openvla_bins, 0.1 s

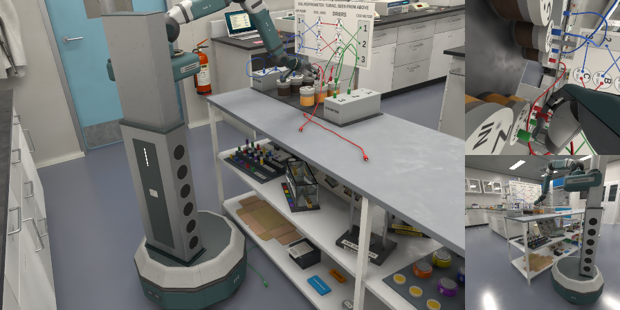R 425 -372 1817, 84 54 -5, 35 -48 80, 0, tips 18 37 106, 19 60 107, 6 45 63. Base. Camera 1437, -8 -89 -44

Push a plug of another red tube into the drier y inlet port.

128 130 129 128 128 128 0 128 128 128 128 128 128 128 128 128 128 128 128
